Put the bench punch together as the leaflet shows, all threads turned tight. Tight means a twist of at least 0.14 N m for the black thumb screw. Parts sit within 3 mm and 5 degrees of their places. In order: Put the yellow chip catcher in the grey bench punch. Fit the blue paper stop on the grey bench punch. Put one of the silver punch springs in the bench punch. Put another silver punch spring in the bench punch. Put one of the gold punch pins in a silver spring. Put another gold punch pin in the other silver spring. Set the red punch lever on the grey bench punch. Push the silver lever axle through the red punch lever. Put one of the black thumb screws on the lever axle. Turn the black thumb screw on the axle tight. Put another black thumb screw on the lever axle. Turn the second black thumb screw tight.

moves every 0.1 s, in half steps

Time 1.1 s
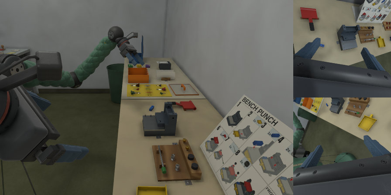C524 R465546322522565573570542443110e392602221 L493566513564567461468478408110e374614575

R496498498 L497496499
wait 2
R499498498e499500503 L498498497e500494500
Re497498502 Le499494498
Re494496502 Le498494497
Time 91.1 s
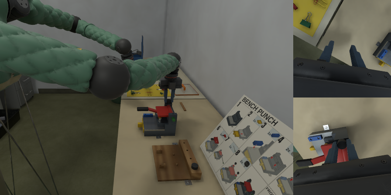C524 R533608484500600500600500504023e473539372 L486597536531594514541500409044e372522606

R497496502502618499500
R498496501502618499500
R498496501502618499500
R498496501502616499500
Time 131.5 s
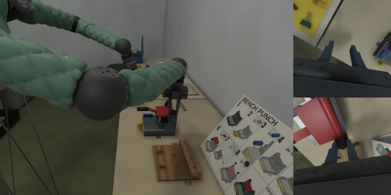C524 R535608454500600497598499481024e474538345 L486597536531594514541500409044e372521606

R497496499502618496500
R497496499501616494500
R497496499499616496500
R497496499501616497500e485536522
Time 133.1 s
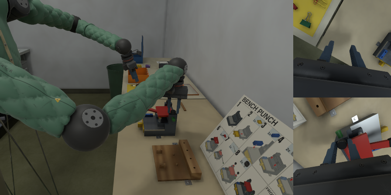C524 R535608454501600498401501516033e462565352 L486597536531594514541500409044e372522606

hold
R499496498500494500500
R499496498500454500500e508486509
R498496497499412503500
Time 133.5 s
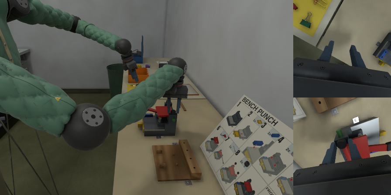C524 R535608455501600498400501495032e462565352 L486597536531594514541500409044e372522606

R498496497499390503500
R498496497499384503500
R497496499499384503500
R497496499499386503500
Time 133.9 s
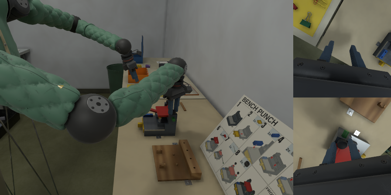C524 R535608454501600497436498423032e467556348 L486597536531594514541500409044e372522606

R498496497499386503500
R498494497499384503500e514470507
R498496497499386503500
R497496499501386504500
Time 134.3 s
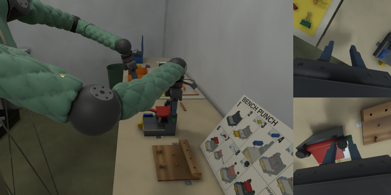C524 R535608454501600497515497401032e470549346 L486597536531594514541500409044e372522606

R499496498499386503500
R497496499499386503500
R496496498499384503500
R499494498499384503500
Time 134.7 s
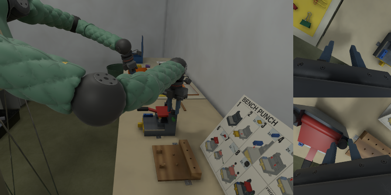C524 R535608454501600498583498444032e473542345 L486597536531594514541500409044e372522606

R499496498499384503500
R499496498499386503500e507484517
R498498497499384503500
R496496498499384503500
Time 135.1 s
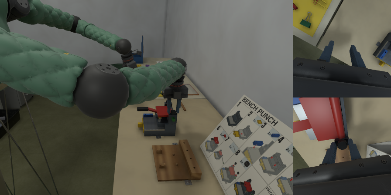C524 R535608454501600498597500524032e475537344 L486597536531594514541500409044e372522606

R499494498499384503500
R496496498499386503500
R498496497499386503500
R499496498498386504500
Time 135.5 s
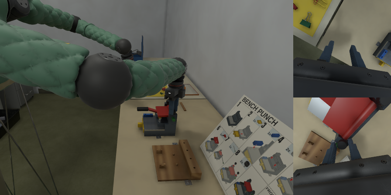C524 R535608454501600498548501588032e476531344 L486597536531594514541500409044e372522606

R499498498498384504500
R497496499499384503500
R496496498499384503500e502496518
R496496498499382503500
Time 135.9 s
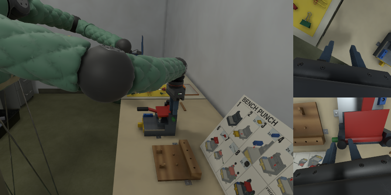C524 R535608454501600498466503594032e477527344 L486597536531594514541500409044e372522606

R498498497499386503500
R499496498499392503500
R499496498499430503500
R497496499500472500500
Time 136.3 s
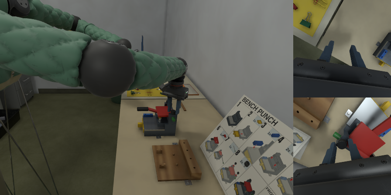C524 R535608454500600498418502557032e478525345 L486597536531594514541500409044e372522606

hold
R496496498500500500488
hold
hold
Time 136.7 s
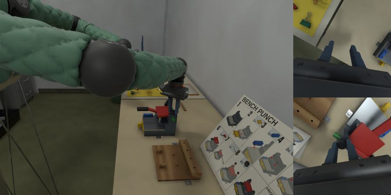C524 R535608454501600498418502557024e478525345 L486597536531594514541500409044e372522606

hold
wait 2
R497496499502546499500
R497496499501594497500
R497496499501616497500
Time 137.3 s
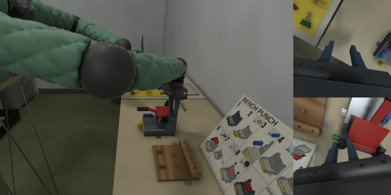C524 R535608454500600497449502586024e478526345 L486597536531594514541500409044e372521606

R497496499501614497500
R497496499502614496500
R497496499501616494500e493530514
R497496499501616497500
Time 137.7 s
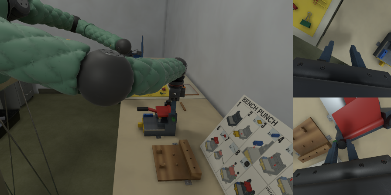C524 R535608454501600497529502596024e477529344 L486597536531594514541500409044e372521606

R497496499502614496500
R497496499502614496500
R497496499502616496500
R497496499502616496500
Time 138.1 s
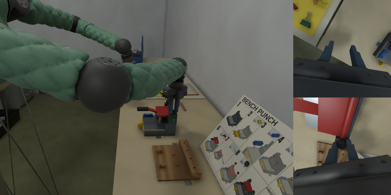C524 R535608454501600497590501543024e476534344 L486597536531594514541500409044e372521606

R497496499502618496500
R497496499502616496500
R497496499502614496500e488536518
R497496499502616496500
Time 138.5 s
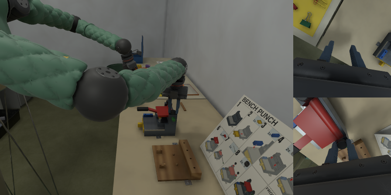C524 R535608454500600497593499463024e474539345 L486597536531594514541500409044e372521606

R497496499502618496500
R497496499502616496500
R497496499501616497500
R497496499501616497500
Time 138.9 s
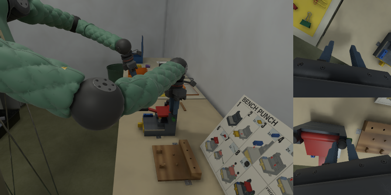C524 R535608454500600498535498406024e472545345 L486597536531594514541500409044e372521606

R497496499501618497500e485538524
R497496499501618494500
R497496499502614496500
R497496499502616496500
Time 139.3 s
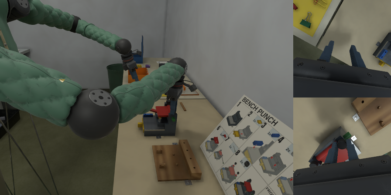C524 R535608454501600498453498412024e469552346 L486597536531594514541500409044e372522606

R497496499501614497500
R497496499501614497500
R497496499502614496500e479542533
R497496499502616496500
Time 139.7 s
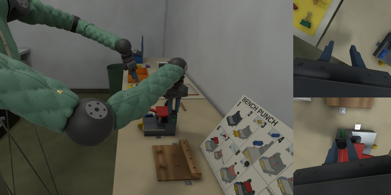C524 R535608454501600497403500474024e465560349 L486597536531594514541500409044e372522606

R497496499503610498510
R497496499503572498508
R497496499502528499500
hold
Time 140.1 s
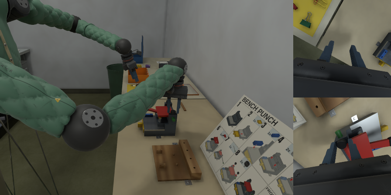C524 R535608454500600497401501517032e462565352 L486597536531594514541500409044e372522606

R499496498500492500500
R499498498500454500500
R499496498501412502500
R498496497499390503500
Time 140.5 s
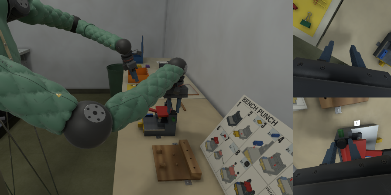C524 R535608454501600498403500475032e464562350 L486597536531594514541500409044e372522606

R498496497499386503500
R496496498499384503500
R499494498499386503500
R499496498499384503500e515468509
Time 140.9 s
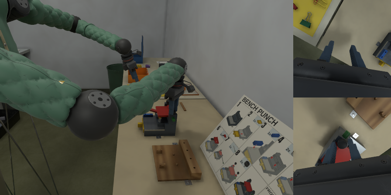C524 R535608454501600497454498411032e468553347 L486597536531594514541500409044e372522606

R499496498499384503500
R496496498499386503500
R498496497499384503500
R498496497499386503500
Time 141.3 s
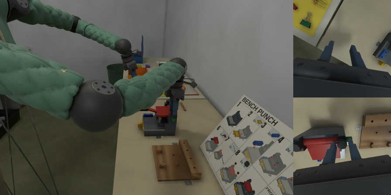C524 R535608454501600497534497406032e471546345 L486597536531594514541500409044e372522606

R497496499499384503500
R497494499499384503500
R497496499501386504500e508480516
R498496497499384503500
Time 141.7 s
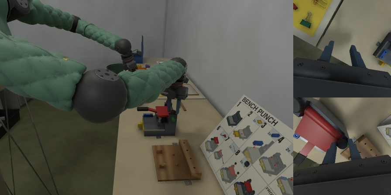C524 R535608454501600498593499463032e474540345 L486597536531594514541500409044e372522606

R498498497499382503500
R498496497499386503500
R499494498499384503500
R497496499499384503500
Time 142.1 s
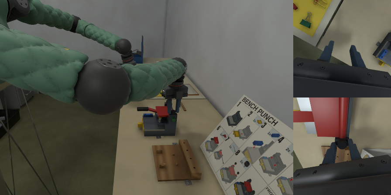C524 R535608454501600498590500543032e475534344 L486597536531594514541500409044e372522606

R499496498499384503500
R499496498499384503500e503490519
R496498498498386504500
R496496498498384504500
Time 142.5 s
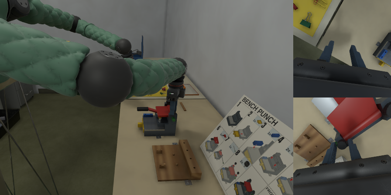C524 R535608454500600497528502596032e477530344 L486597536531594514541500409044e372521606

R499496498499384503500
R499496498499384503500
R496496498499384503500
R496496498499386503500
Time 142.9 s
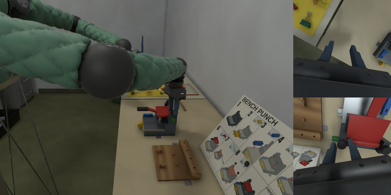C524 R535608454501600498447502585032e478526345 L486597536531594514541500409044e372521606

R499496498499392503500
R499496498499432503500
R496498498500474500500
hold
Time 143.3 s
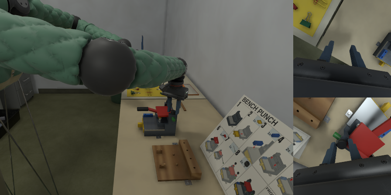C524 R535608454501600498417502556032e478524345 L486597536531594514541500409044e372521606

R498496497500500500489
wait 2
R497496499
hold
R497496499500500500497
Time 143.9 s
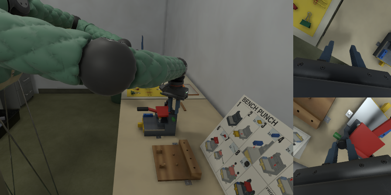C524 R535608454500600497417502556023e478524345 L486597536531594514541500409044e372521606

R497496499500500500497
R497496499502500499497
R497496499502500499497
hold
R497496499500508500500
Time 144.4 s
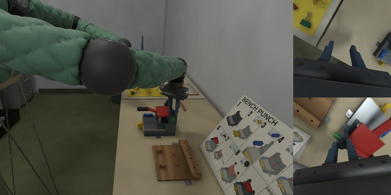C524 R535608454501600498417502556023e478524345 L486597536531594514541500409044e372521606

R497496499499548498500
R497496499501590497500e495526518
R497496499502610496500
R497496499502616496500
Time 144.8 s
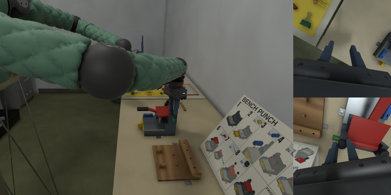C524 R535608454501600497456503590024e478526345 L486597536531594514541500409044e372521606

R497496499502618496500
R497496499502618496500
R497496499502618496500
R497496499502616496500
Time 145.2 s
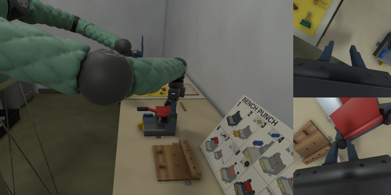C524 R535608454501600497537502593024e477530344 L486597536531594514541500409044e372521606

R497496499502618496500
R497496499503618498500
R497496499503618498500e492534517
R496496498502616496500
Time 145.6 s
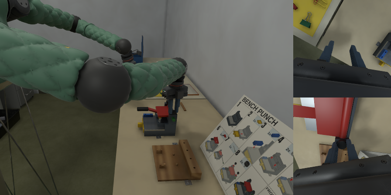C524 R535608454500600498594501534023e475534344 L486597536531594514541500409044e372521606

R496496498501616497500
R496496498502616496500
R496496498502616496500
R496496498502618496500e488536522
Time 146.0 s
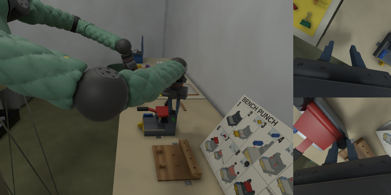C524 R535608454501600498589498454024e474539344 L486597536531594514541500409044e372521606

R496496498501620497500
R496496498501618497500
R496496498501616497500
R496496498501616497500
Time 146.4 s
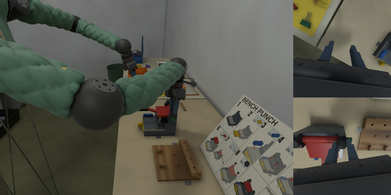C524 R535608454501600497524497403023e471546345 L486597536531594514541500409044e372521606

R497496499502616496500
R496496501502614496500e484540527
R496496501502618496500
R496496501503616498500
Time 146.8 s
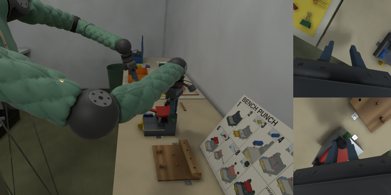C524 R535608454501600497444498417024e468553347 L486597536531594514541500409044e372521606

R496496501503616498500
R497496499503616498500
R497496499502616499500
R497496499502608499510
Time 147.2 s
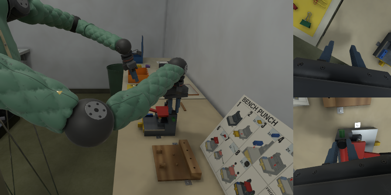C524 R535608454500600497401500485023e465561350 L486597536531594514541500409044e372521606

R496496501501570497508
hold
R498498497502506499500
R499498496501494502500
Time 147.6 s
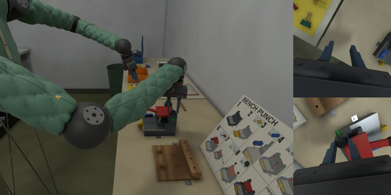C524 R535608454501600497401501516031e463564351 L486597536531594514541500409044e372522606

R498498497501456502500e508488512
R497496499499414503500
R499496498499392503500
R499494498499388503500
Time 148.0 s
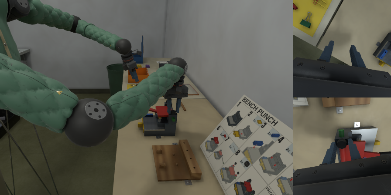C524 R535608454500600497406499467031e465559349 L486597536531594514541500409044e372522606

R498498497499386503500
R498496497501386502500
R498496497501388502500
R498496497499388503500e514472510
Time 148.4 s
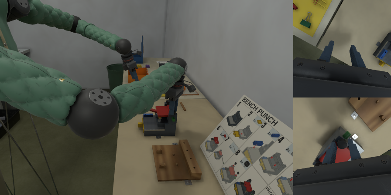C524 R535608454501600498460498408031e469551346 L486597536531594514541500409044e372522606

R497496499499386503500
R497496499499390503500
R497494499499388503500
R497496499499390503500
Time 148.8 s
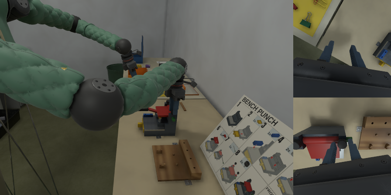C524 R535608454501600497539497408031e472545345 L486597536531594514541500409044e372522606

R499496498499388503500
R498496497499388503500
R498496497499390503500
R499496498499388503500e505484516
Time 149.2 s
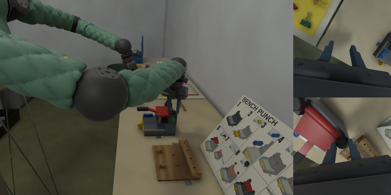C524 R535608454501600497593498464031e474538344 L486597536531594514541500409044e372522606

R497496499499386503500
R497496499499386503500
R498496497499390503500
R498496497499390503500
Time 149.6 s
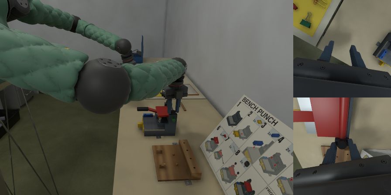C524 R535608454501600498590500544031e476534344 L486597536531594514541500409044e372522606

R498496497499388503500
R497496499499386503500
R499496498499386503500
R499496498499386503500
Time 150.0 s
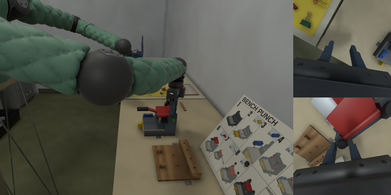C524 R535608454501600498530502595031e477529344 L486597536531594514541500409044e372522606

R496498498498386504500e502496521
R496496498498396504500
R498496497499434503500
R499496498
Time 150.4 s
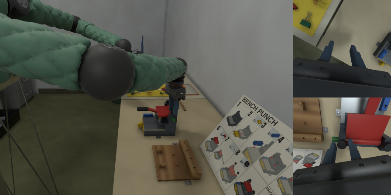C524 R535608454500600498462502592031e478527345 L486597536531594514541500409044e372522606

hold
R497496499500500500484
hold
hold
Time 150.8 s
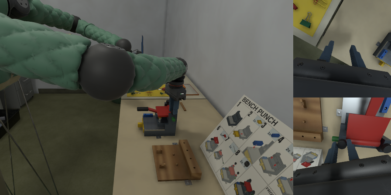C524 R535608454500600497460502592023e478526345 L486597536531594514541500409044e372522606

hold
hold
R497496499502500499492
hold
hold
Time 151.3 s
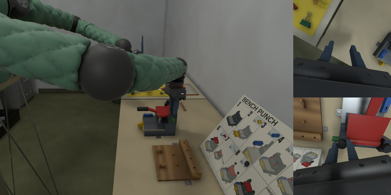C524 R535608454500600498460502592023e478527345 L486597536531594514541500409044e372521606

R497496499501544497500
R497496499501586497500
R497496499501606497500
R497496499501606497500
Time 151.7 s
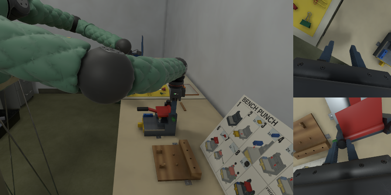C524 R535608454500600497517503598023e477528345 L486597536531594514541500409044e372521606

R497496499502610496500
R497496499502610496500
R497496499502610496500
R497496499502608496500
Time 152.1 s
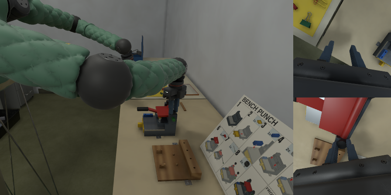C524 R535608454500600497582501558023e476532344 L486597536531594514541500409044e372521606

R497496499502608496500e490532514
R497496499502608496500
R497496499502610496500
R497496499502610496500
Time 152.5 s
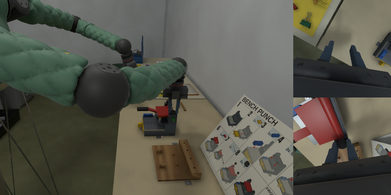C524 R535608454500600497599499484023e475537345 L486597536531594514541500409044e372521606

R496496498502610496500
R496496498502610496500
R496496498501610497500
R496496498501610497500e488534522
